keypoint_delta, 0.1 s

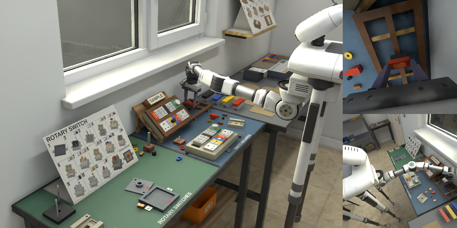R 141 888 2124, -4 100 3, -83 -5 55, 53. Base. Camera 971, 1 42 91, 100 -3 0

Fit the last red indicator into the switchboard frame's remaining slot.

R500526501478499515524502485
